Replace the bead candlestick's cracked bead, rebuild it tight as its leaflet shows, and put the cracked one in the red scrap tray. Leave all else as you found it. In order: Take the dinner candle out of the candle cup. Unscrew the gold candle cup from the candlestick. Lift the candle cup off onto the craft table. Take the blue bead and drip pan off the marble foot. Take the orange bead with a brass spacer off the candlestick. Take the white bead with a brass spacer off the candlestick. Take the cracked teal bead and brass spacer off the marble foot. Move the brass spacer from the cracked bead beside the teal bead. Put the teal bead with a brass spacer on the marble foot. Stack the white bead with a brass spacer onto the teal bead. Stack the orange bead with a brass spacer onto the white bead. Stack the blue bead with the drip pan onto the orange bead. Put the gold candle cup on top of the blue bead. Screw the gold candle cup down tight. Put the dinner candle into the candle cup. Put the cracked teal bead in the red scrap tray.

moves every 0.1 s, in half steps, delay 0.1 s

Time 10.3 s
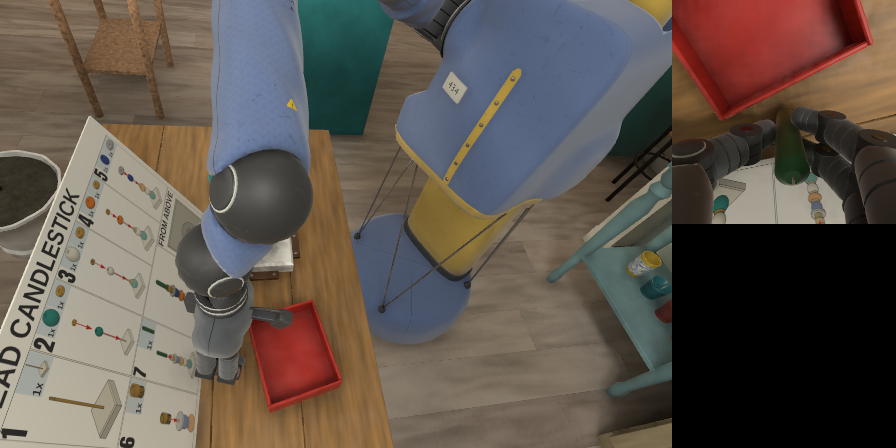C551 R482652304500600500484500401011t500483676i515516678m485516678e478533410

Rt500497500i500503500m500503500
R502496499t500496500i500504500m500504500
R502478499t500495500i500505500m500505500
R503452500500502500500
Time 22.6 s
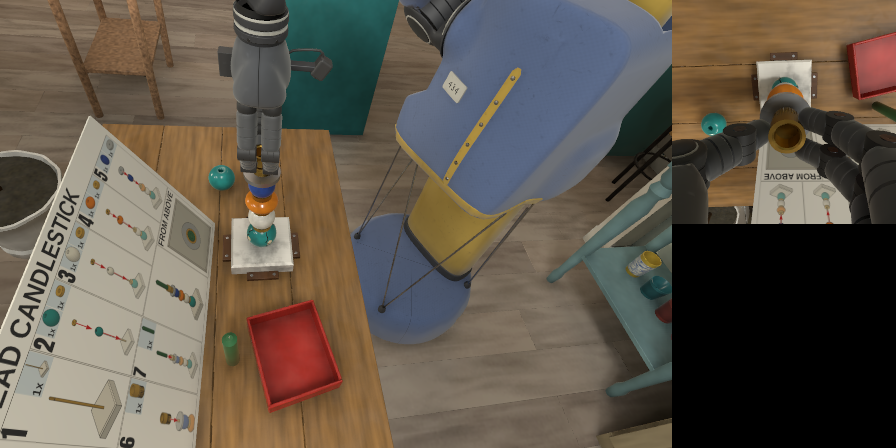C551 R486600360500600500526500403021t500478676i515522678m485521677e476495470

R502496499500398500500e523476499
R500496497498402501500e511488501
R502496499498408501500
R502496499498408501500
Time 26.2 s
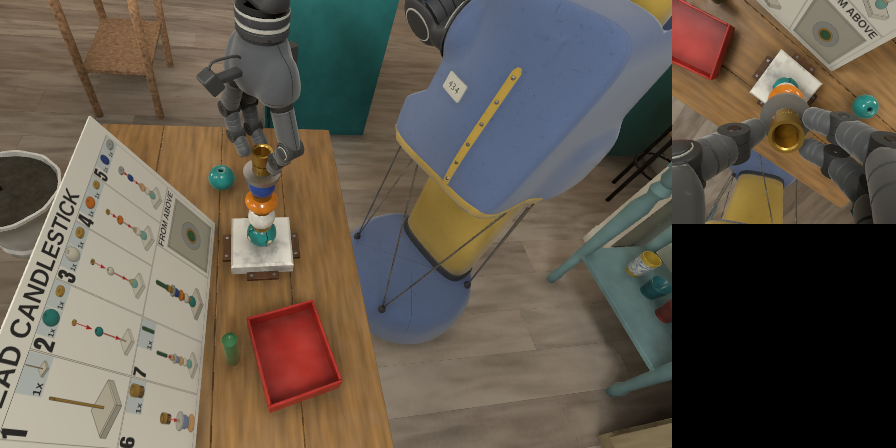C551 R487599359500600500438500578031t500472677i515526678m485525678e500476469

R500500500501608502500
R502498499503608500500t500500499m500501500
R502498499502606499500m500501500e463528499
R500498500500606500500
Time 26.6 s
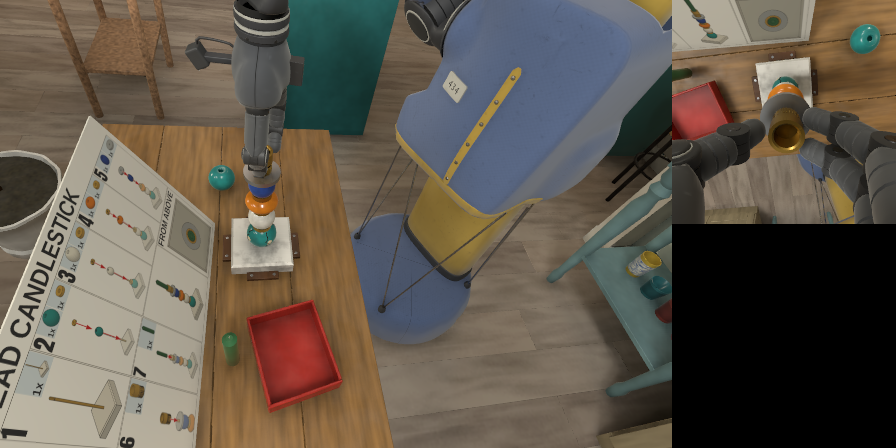C551 R486599359500600500520500598032t500472677i515526678m485526678e489483469

R501498502501604502500
R501498502502602499500e466528497
R500498500502602499500
R503498500500602500500
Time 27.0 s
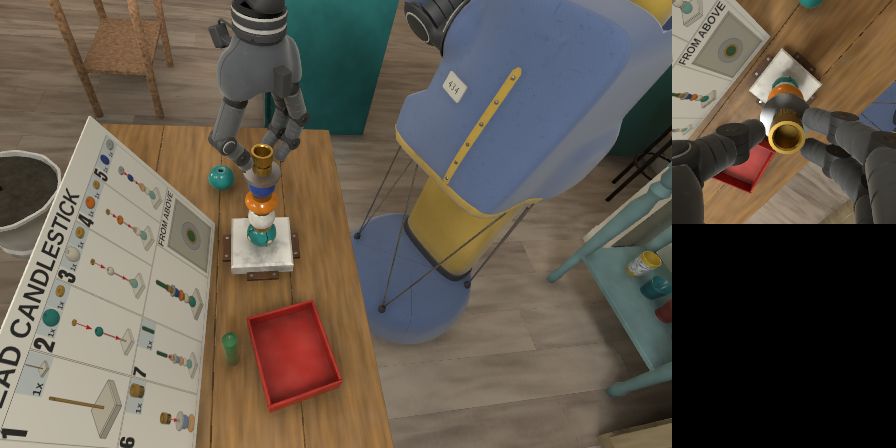C551 R485599359500600500582500558032t500472676i515526678m485526678e482489470

R503500500501602502500e472528497
R503500503503602500500
R503498500502602499500e476524496
R503498500500602500500
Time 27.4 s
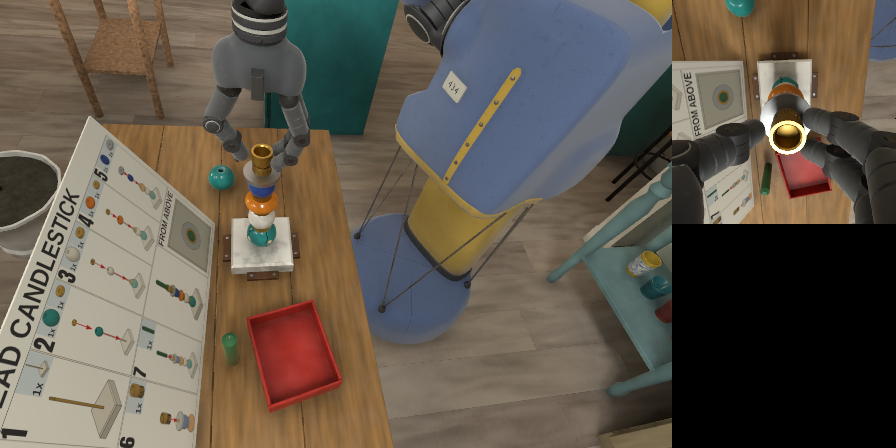C551 R485600360500600500599500488032t500472676i515526678m485526678e477494470

R504498502500602500500
R505498503502602499500e476526496
R504498502502602499500
R506496501502602499500e482522494
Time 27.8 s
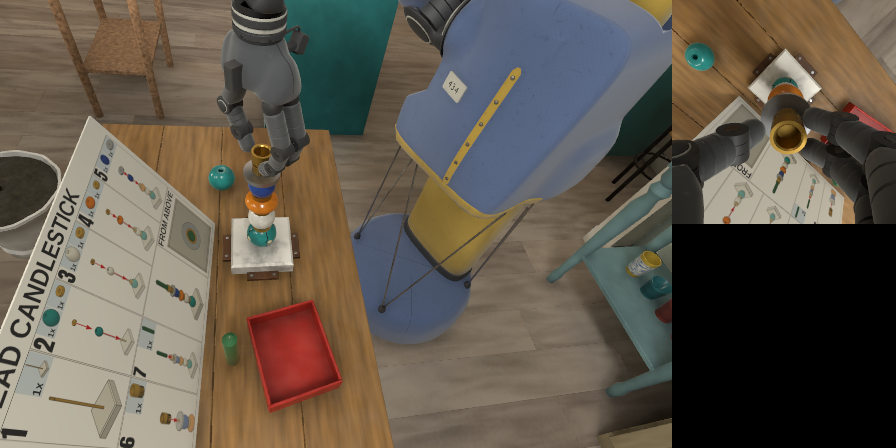C551 R486599360500600500572500431032t500472676i515526678m485526678e473498470

R504498499500602500500
R504498499500602500500
R506498501502600499500e482522494
R506500498502596499500
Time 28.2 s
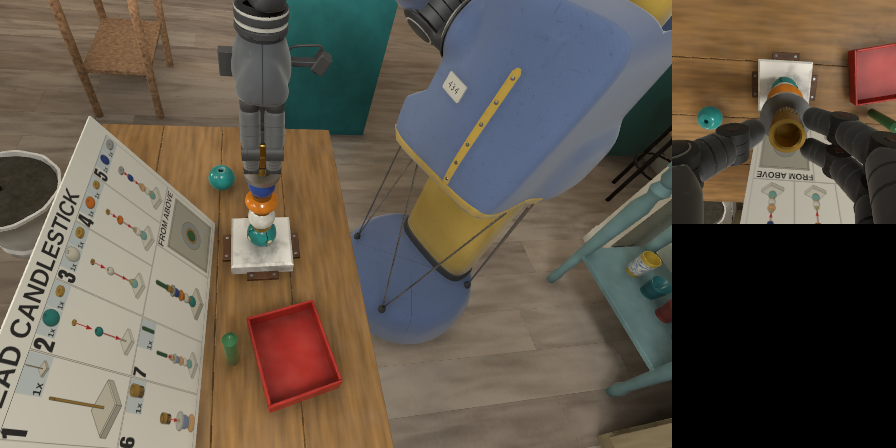C551 R486599360500600500507499400032t500472676i515526678m485526678e469503469

R506498498501594502500i500499500m500499500e507492496
R506498498501594502500t500504500i500495500m500495500e510490500
R507494499500598500500e497502500
R504498499500582500500t500504500i500495500m500495500
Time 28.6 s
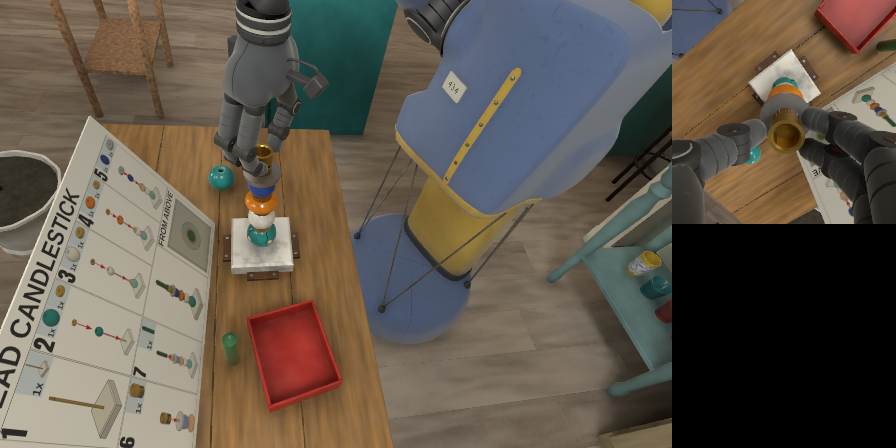C551 R487599360500600500434500424027t500474676i515523678m485524678e469503468

R500500500500544500500t500504500i500499500m500499500e498502501
Rt500504499i500496499m500497499e511488504
Rt500509496i500492497m500493497e515482506
R503496500500480500500t500514495i500488496m500489496e514482504
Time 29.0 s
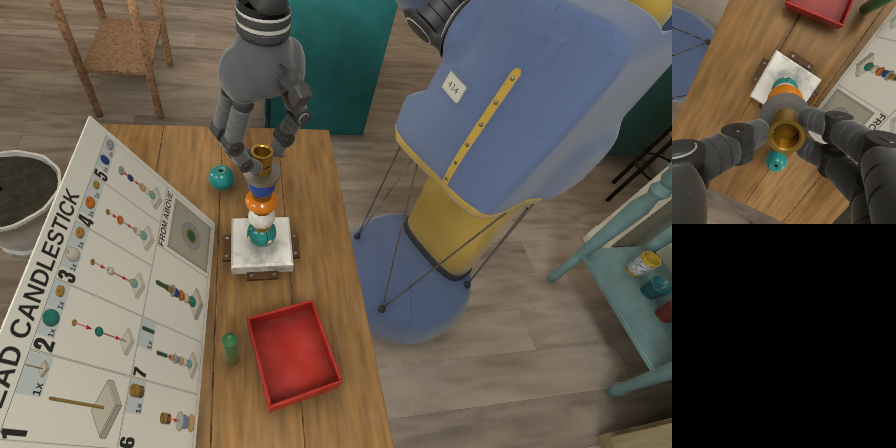C551 R487600360500600500421500439023t500476676i515522678m485522678e470501469

R503496500500442500500t500513495
R501496502500412500500t500508497i500491497m500493498e517480504
R501496502500400500500t500510497i500491497m500493498
R500496500498398501500t500512496i500489496m500491497e519478505
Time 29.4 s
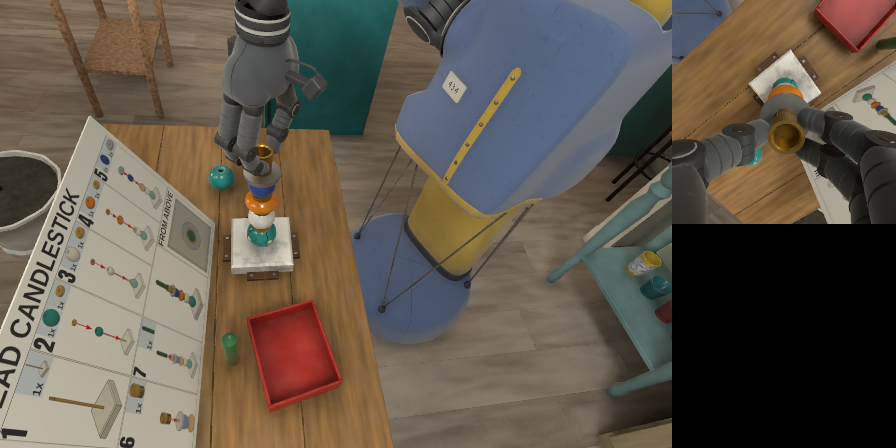C551 R486600360500600500455500411022t500477676i515521678m485521677e473498469

R500496500498396501500t500513496i500488496m500490497
R500496500500398500500t500513495e523478502
R500496500500402500500
R502496499498406501500
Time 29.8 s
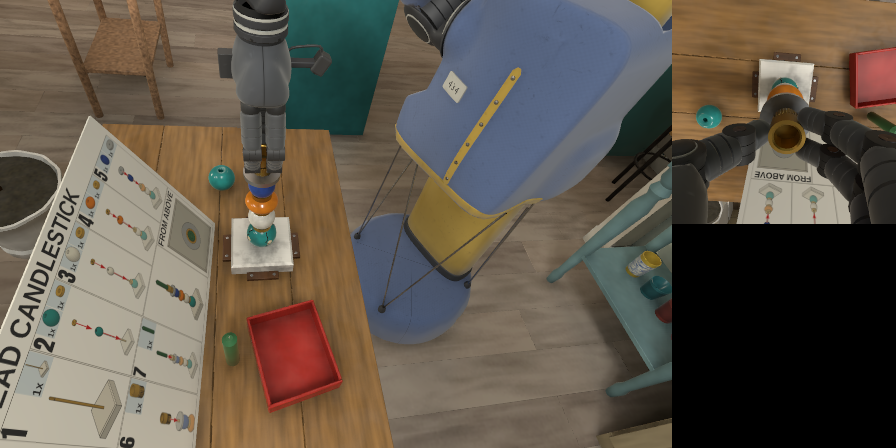C551 R486600360500600500527500404021t500477676i515521678m485521678e477493470

R502496499498406501500
R500494497500404500500
R500496497501400502500
R500496497498398501500
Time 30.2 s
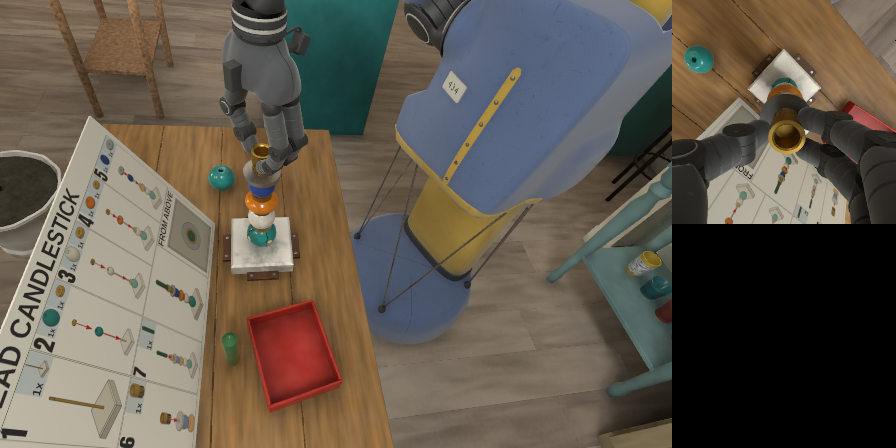C551 R486600360501600500582500442021t500477676i515521678m485521678e481490470

R502494499498398501500e526476500
R502494499498398501500
R503496497498398501500e535474495
R503494497498396501500
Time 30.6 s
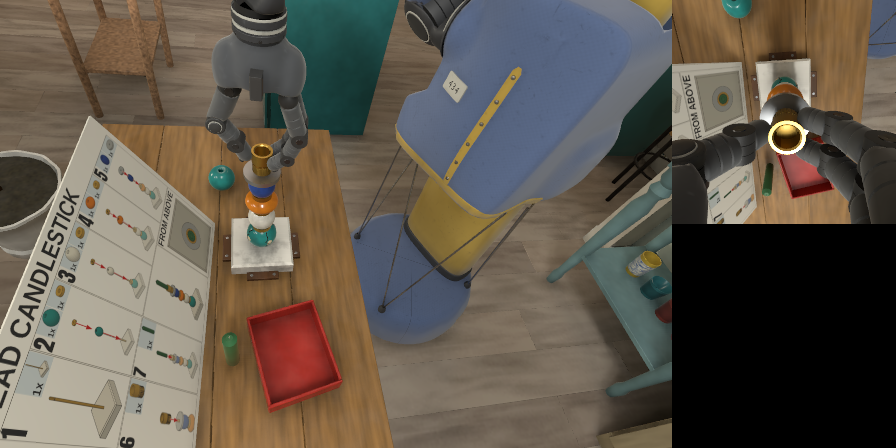C551 R486600360500600500598500522021t500478676i515521678m485521678e489484470

R503494497498394501500
R503494497498392501500e535474492
R503494497498392501500
R504494499498392501500
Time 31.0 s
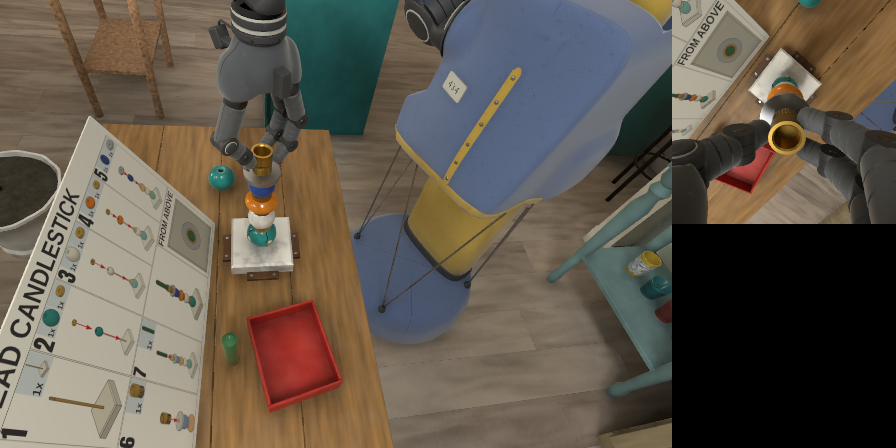C551 R486600359501600500563500578021t500477676i515521678m485521678e494480469

R504494499498392501500e542476491
R504494499498394501500
R504494499498394501500
R504494499498392501500e544478490
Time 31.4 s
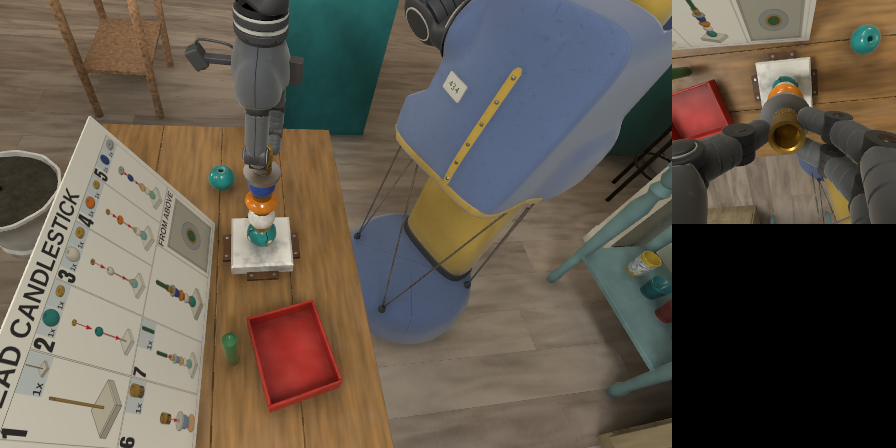C551 R486600359500600500481500598021t500477676i515521678m485521678e505473467

R504494499498392501500
R504494499498392501500
R503494500498392501500e545480489
R504494502498392501500
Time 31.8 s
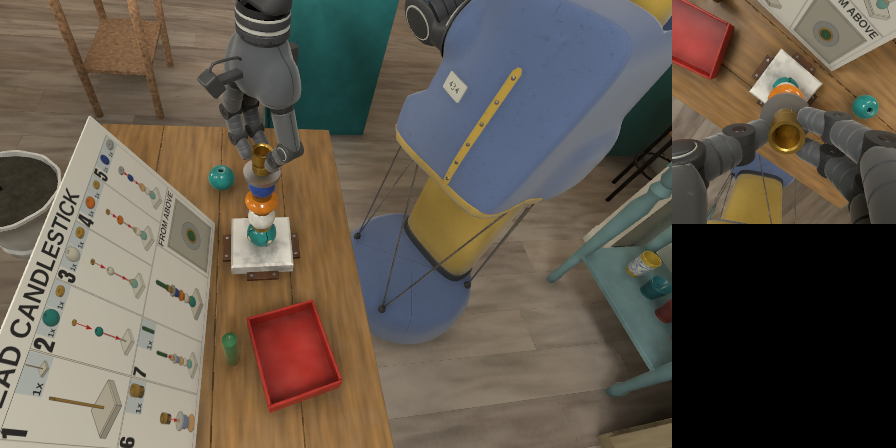C551 R487600359500600500417500556021t500477676i515521678m485521678e515468465

R504494502500394500500
R503494500500400500500
R503494500500434500500
hold
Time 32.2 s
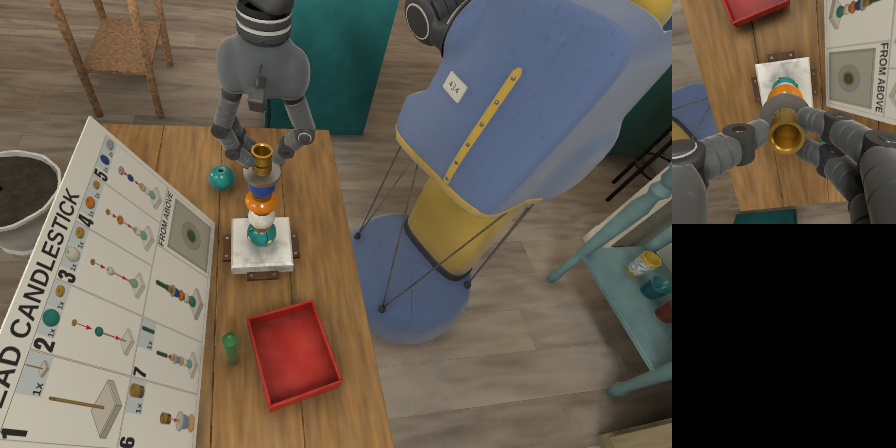C551 R487600360500600501400500494021t500477676i515521678m485521678e524465462

hold
Rt500511496i500490496m500492497
Rt500506498i500494498m500495499
Rt500502499i500498499m500498499
R504494499500506500500t500499500i500501500m500501500e475508507
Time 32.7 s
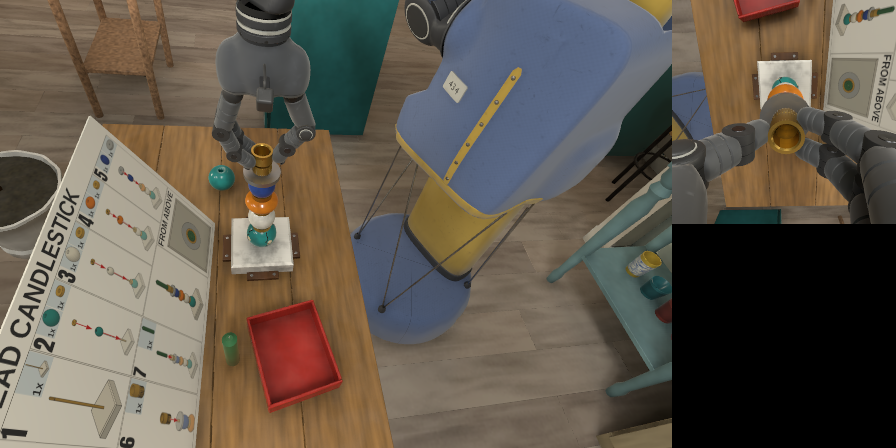C551 R487600360500600500400500493022t500476676i515521678m485521678e524465462

R503494497500542500500t500498500i500502500m500502500e418530526
R502496496500582500500t500497500i500503500m500503500e361560536
R500500497500604500500e342582531
R502500499502608499500t500499500e379572516
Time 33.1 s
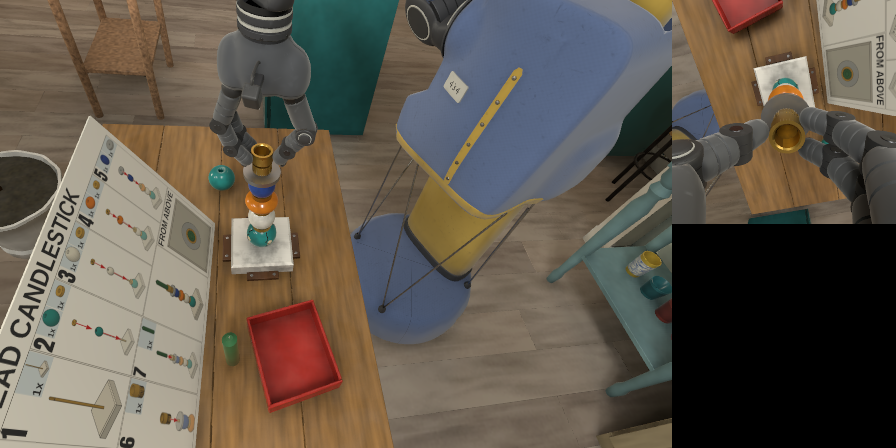C551 R487599359500600499405500530028t500474676i515524678m485525678e501475469

R503500500502610499500i500502500m500501500
R506498498503610500500
R504498499503608500500
R502500499503608500500t500499501m500501500e465528495
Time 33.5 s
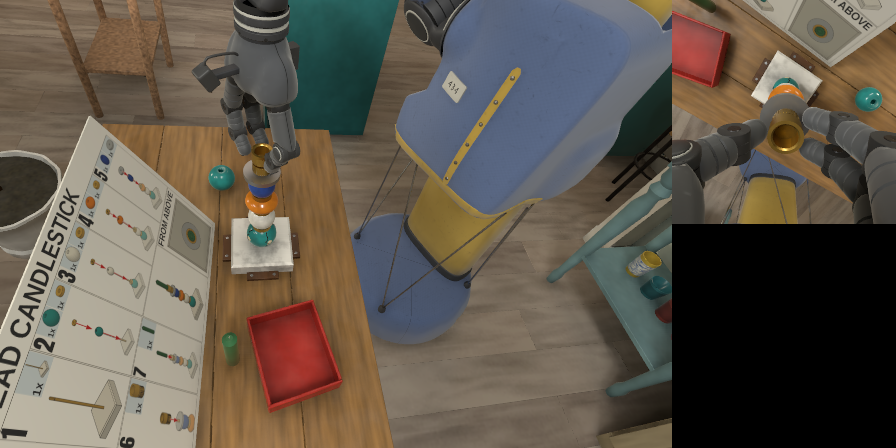C551 R487599359500600500454501589031t500473676i515526678m485526678e488484470

R499500498502606499500
R500498500500604500500t500499500
R500498500500600500500e472526497
R503498500503594500500
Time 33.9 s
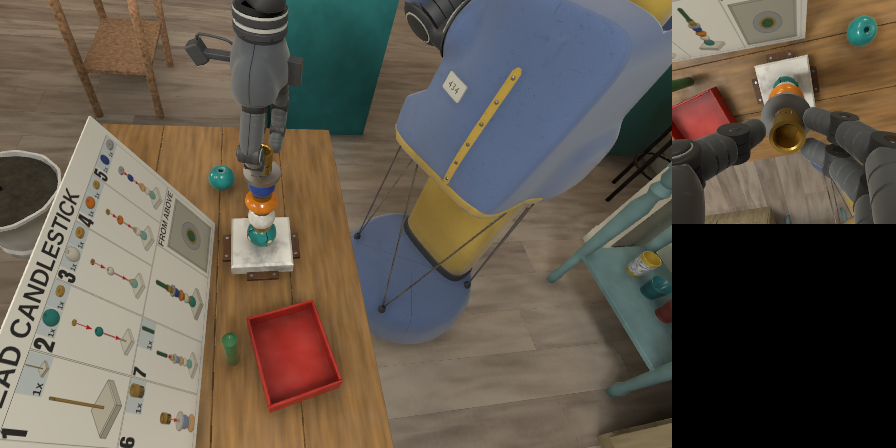C551 R486599359500600499519500598032t500472677i515526678m485526678e483488470

R503498500503592500500e486514493
R503500500500594500500e486512499
R501498502500598500500
R501496502500602500500
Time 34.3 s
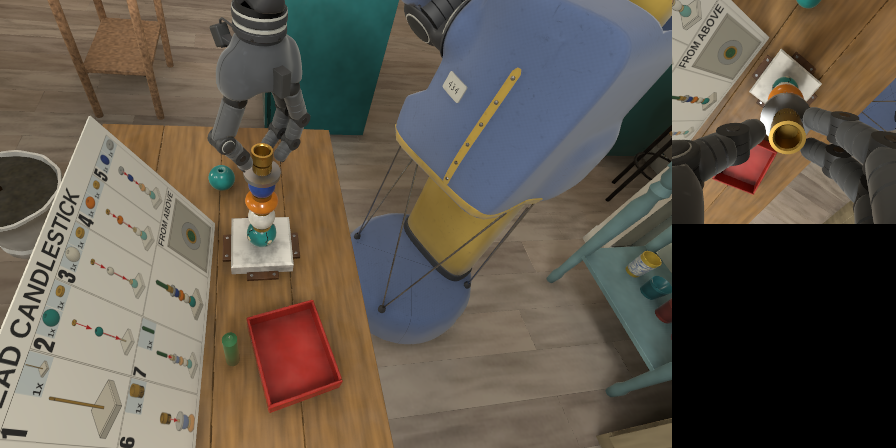C551 R486599359500600500577500564032t500472676i515526678m485526678e480491470

R501498502502604499500e475526497
R503498500502602499500
R504498502502602499500
R504498502501602502500e478526495
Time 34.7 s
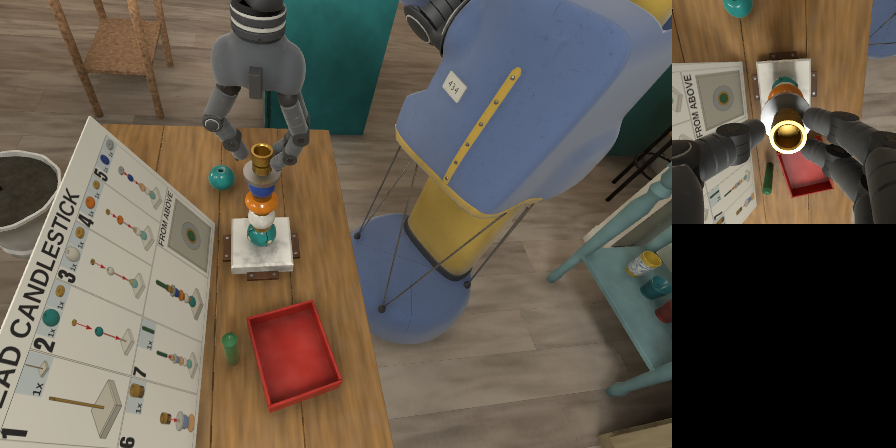C551 R486599360500600500599500486032t500472676i515526678m485527678e473498470

R504498502501602502500
R506498501502602499500e481522495
R504498502502602499500
R503498500500602500500e482522497
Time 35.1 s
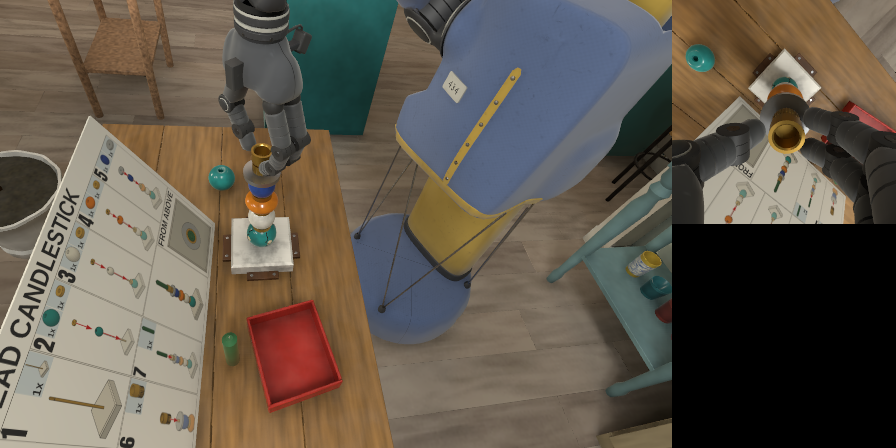C551 R486599360500600500564500423032t500472676i515526678m485527678e470502469

R506500501500598500500e489514499
R506498501500594500500e506492501
R507496499502594499500e504494499
R506496498500596500500
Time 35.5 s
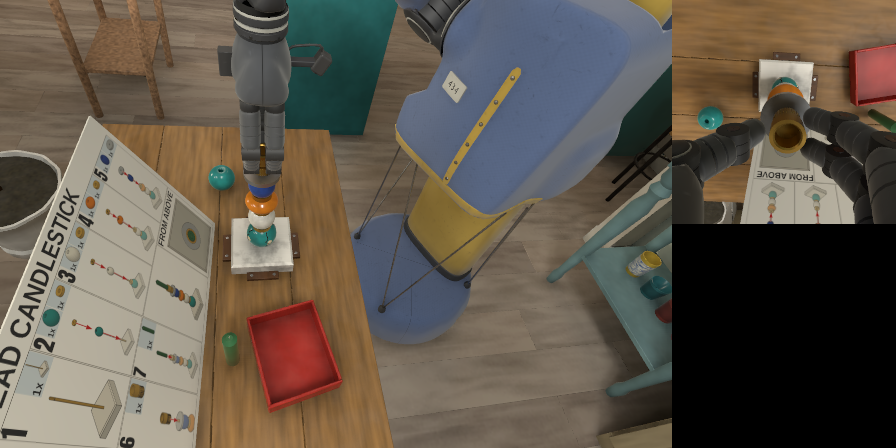C551 R486599360500600500499500400032t500472676i515526678m485527678e470502469

R503500497500598500500t500505500i500494500m500494500e483524496
R502500499500596500500
R506498498502592499500t500505500i500494500m500494500e492510496
R506496498500564500500t500501499i500498499m500499499e506492501
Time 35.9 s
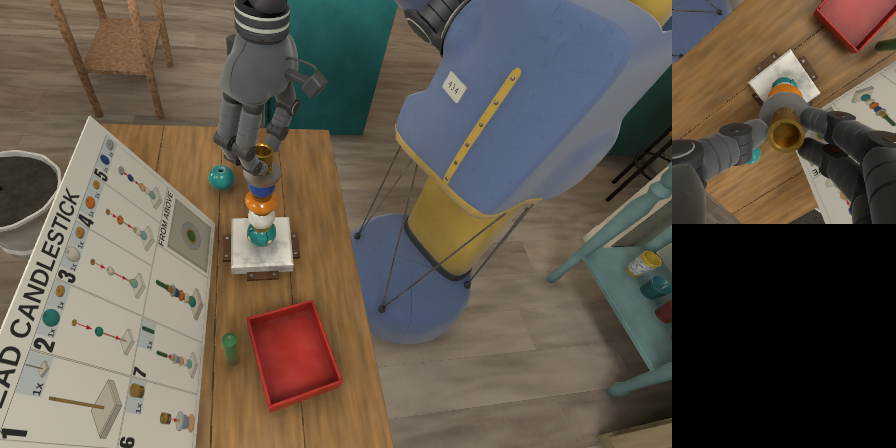C551 R486599360500600500435500424025t500475677i515522679m485522678e467505468

Rt500506498i500495498m500495498e514482501
Rt500512495i500491496m500491496
R503496500500498500500t500510497i500493497m500492497e492508499
R503496500500470500500i500492497m500491497
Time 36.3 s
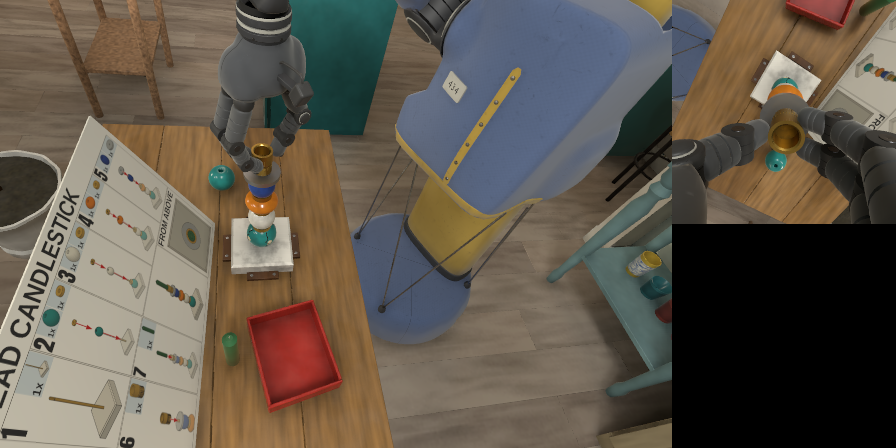C551 R487599360500600500421500438023t500477676i515521678m485522678e469503468

R501496502500432500500
R501496502500408500500t500510497e512486505
R501496502500400500500t500512496i500491497m500491497
R501496502498398501500t500514495i500489496m500489496e517480504
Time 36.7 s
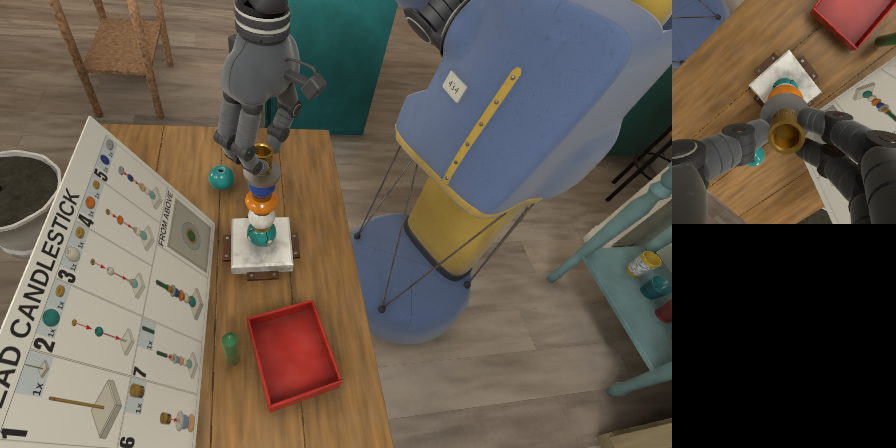C551 R486599360500600500452500412022t500477676i515521678m485521678e469502469

R500496500498398501500
R500494500498396501500t500513495e518480503
R500496500500398500500
R502494499500398500500e523478502
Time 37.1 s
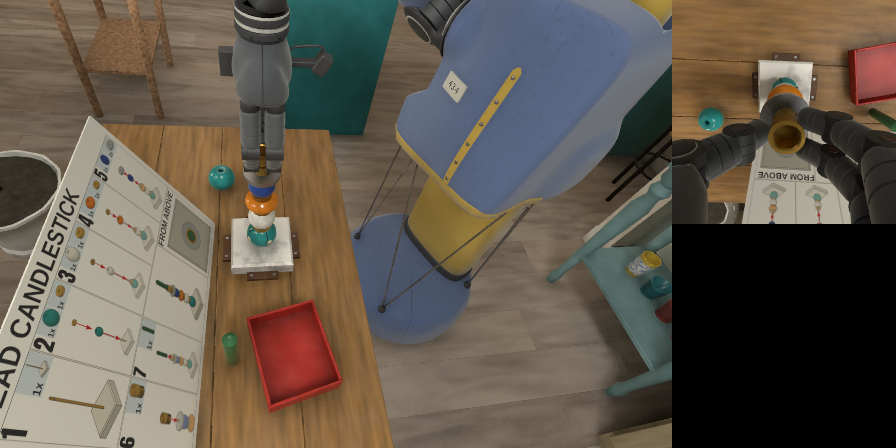C551 R486599360500600500532500405021t500477676i515521678m485521678e474497470

R500494497498396501500
R500494497498396501500e524476501
R500494497498398501500
R502494496498398501500e527474498
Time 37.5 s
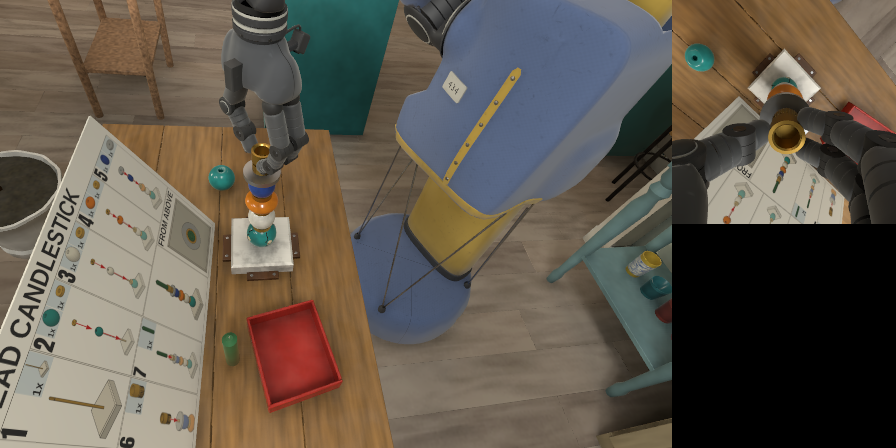C551 R486599360500600500588500452021t500477676i515521678m485521678e479491470

R503494497498398501500
R503494497498398501500
R503494497500398500500e530476496
R503494497500398500500
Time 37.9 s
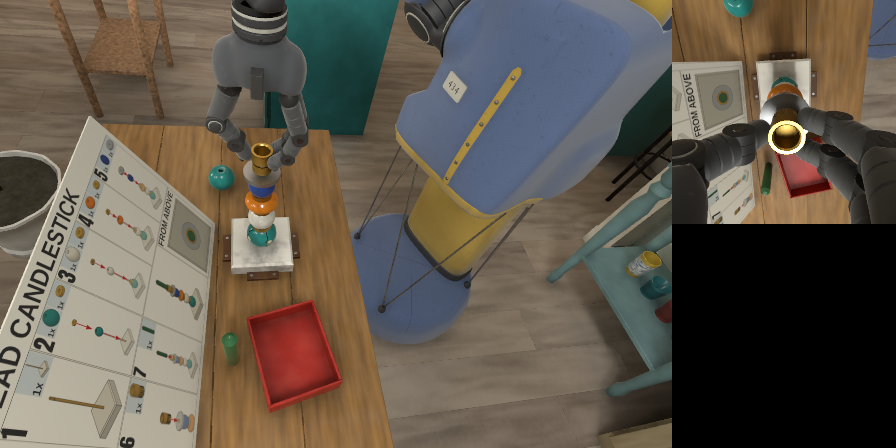C551 R486599360500600500599500514021t500477676i515521678m485521678e483488470

R503494497498396501500
R503494497498394501500e533474499
R504494499498394501500
R506494498498394501500
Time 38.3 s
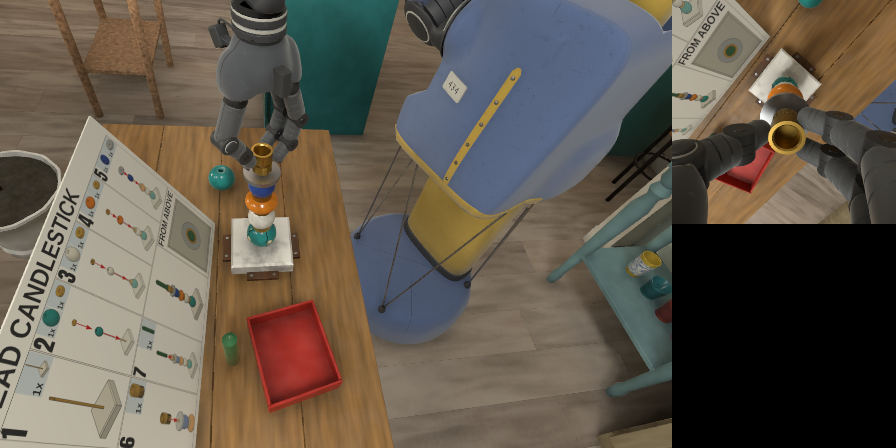C551 R486599359500600500562500578021t500477676i515521678m485521678e491482469

R504494499498394501500e537474495
R504494499498392501500
R504494499498394501500
R504494499500392500500e542478494
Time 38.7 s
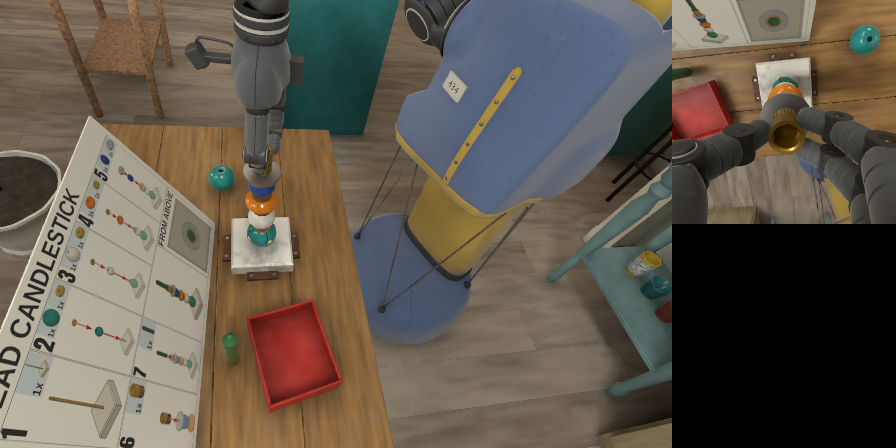C551 R486599359500600500481500598021t500477676i515521678m485521678e501475468

R506494501500392500500
R506492501498392501500
R504492502498394501500e543476493
R504494502498392501500e547476488
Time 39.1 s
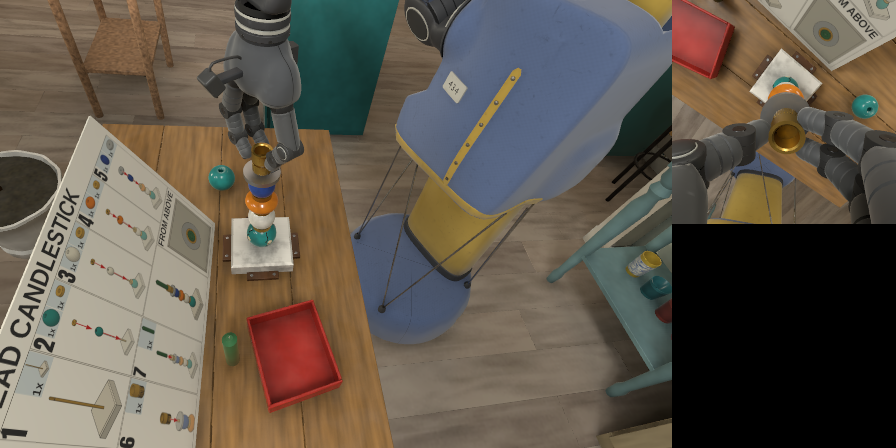C551 R487599359500600500417500556021t500477676i515521678m485521678e511470467

R504492502500394500500
R503492500500416500500
R503494500500456500500
hold
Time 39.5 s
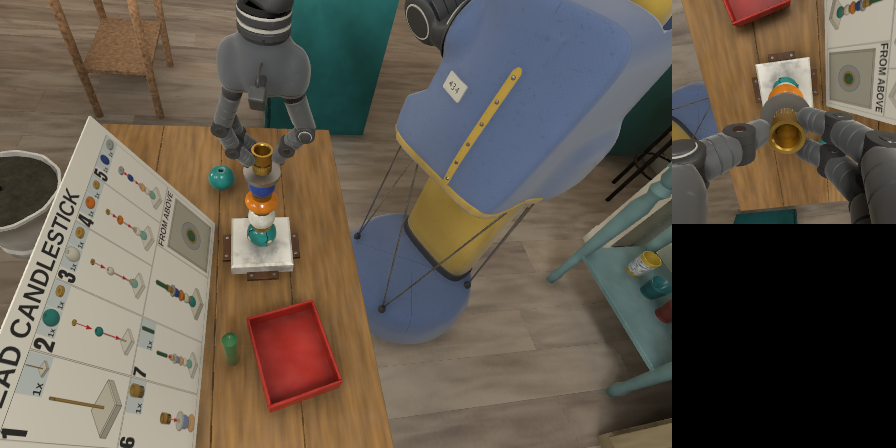C551 R487599360500600501400500498021t500477676i515521678m485521678e517467465

hold
Rt500509497i500492498m500492498
Rt500504499i500496499m500496499
Rt500501500i500499500m500499500e487506503
R503494497500524500500t500499500i500501500m500501500e450522512
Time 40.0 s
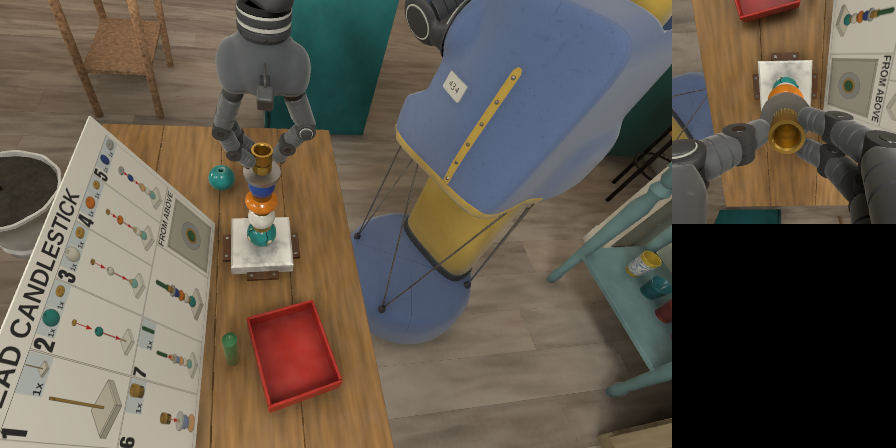C551 R487599360500600500400500492022t500477676i515521678m485521678e518467465

R503494497500564500500t500498499i500502499m500502499e427534518
R500496497500596500500t500497499i500502499m500502499
R502500499500606500500i500502500
R503500497502608499500t500499500e454526501
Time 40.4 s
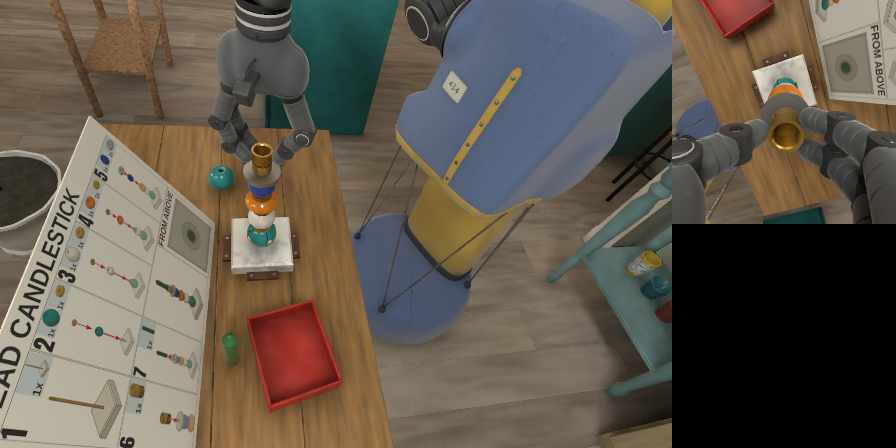C551 R487598359500600500405500531027t500474676i515523678m485524678e507472468

R503498497502608499500i500502500m500501500
R503498497503608500500m500501500
R502500499501606502500t500499501
R500498500500606500500m500501500e460528502
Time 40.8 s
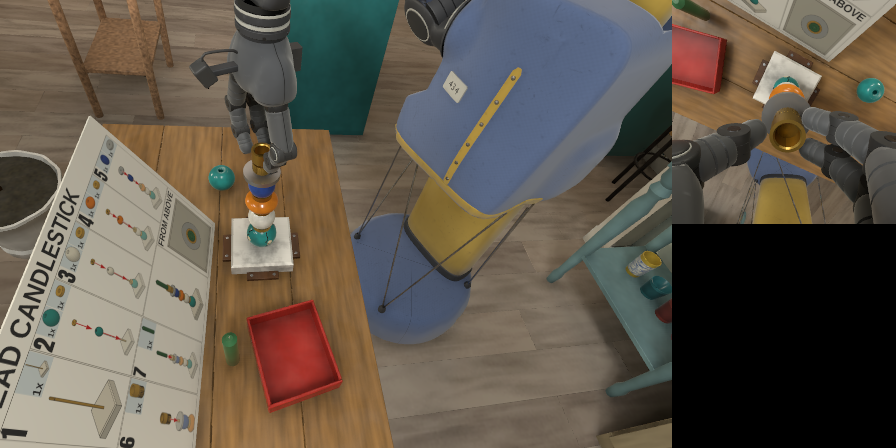C551 R487599359500600500454500589030t500473676i515525678m485525678e498477469

R500498500500608500500
R500498500502608499500
R502498499502606499500e463528496
R500498500503602500500
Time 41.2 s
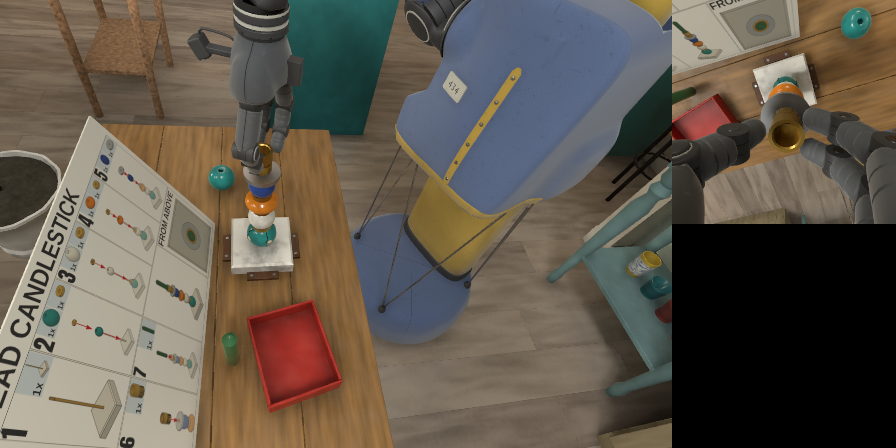C551 R486599359500600500530500595032t500472677i515526678m485526678e489483470

R503498500501602502500
R503498500500602500500e469528500
R501500502500602500500
R503498503502602499500
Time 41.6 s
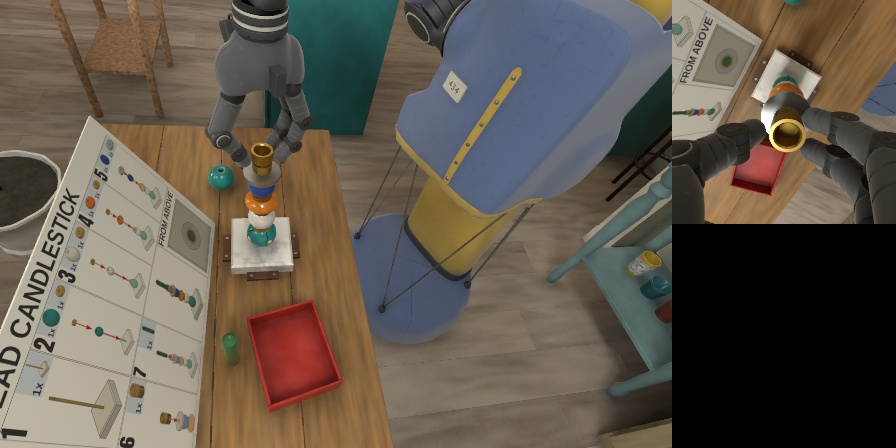C551 R485599359500600499591500542032t500472677i515526678m485526678e481490470

R504498502502602499500e471528496
R503498500502602499500
R504498502503602500500e478524495
R504498502503602500500
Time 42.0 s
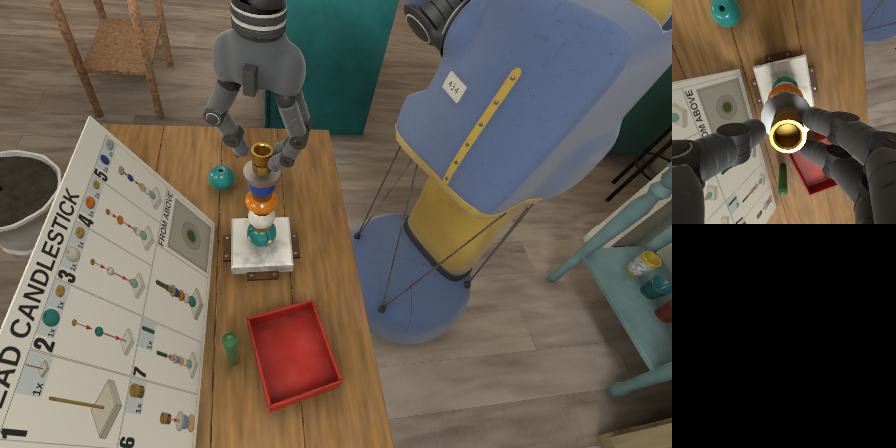C551 R485599360500600500598500479032t500472677i515526678m485526678e477494470

R506498501500604500500e477524498
R506500501500602500500
R504498502500602500500e479524496
R504498499502602499500
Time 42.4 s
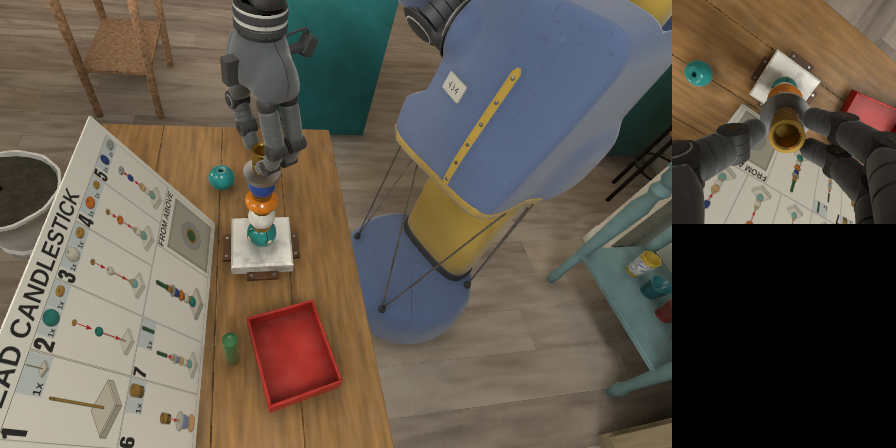C551 R486599360500600500550500413032t500472677i515526678m485526678e472500469

R504498499502602499500e479524494
R504498499500598500500
R507498499500594500500e483520496
R506498501500592500500t500505500i500496500m500496500e495506497
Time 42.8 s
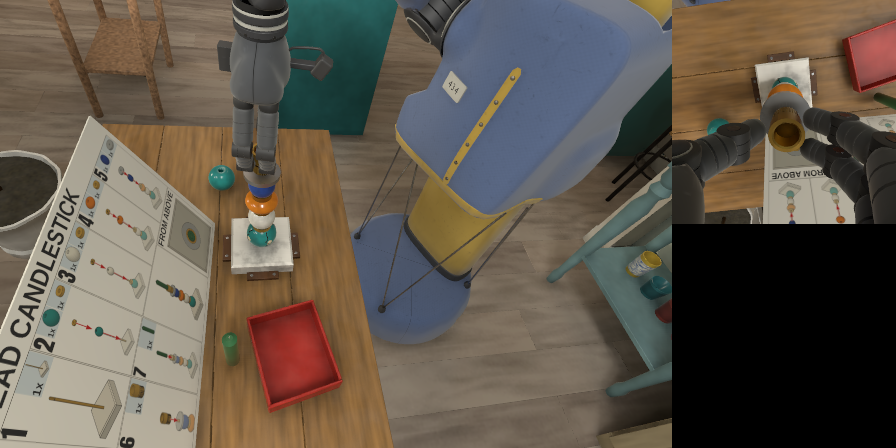C551 R486599360500600500480500402032t500472677i515526678m485526678e468504469

R506496498502594499500e499504496
R506496498502596499500t500505500i500496500m500496500
R503498497500566500500t500501500i500501500m500496500e495508497
Rt500505498i500498499m500496499e507490502
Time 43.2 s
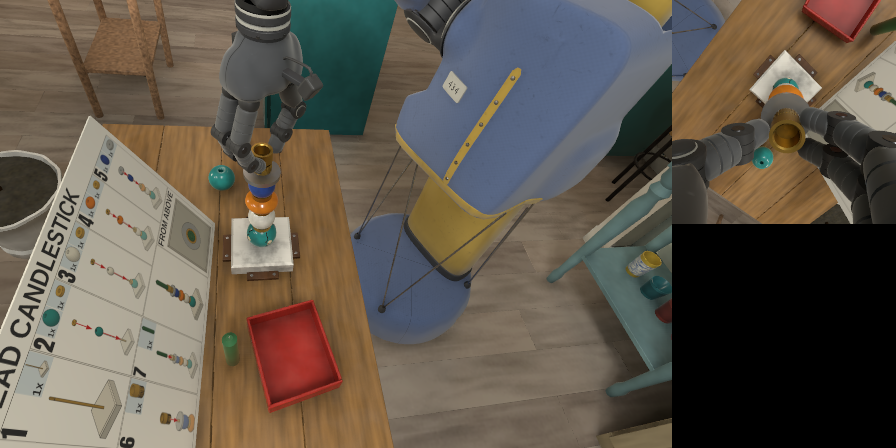C551 R487598360501600500424500435025t500476677i515523678m485523678e467505468

Rt500511496i500494498m500494498e514482501
R504498499500494500500t500516494i500490497m500491497e514484501
R503498500500462500500t500514495i500490497e515480503
R502498499498426501500t500514495i500490497m500490497
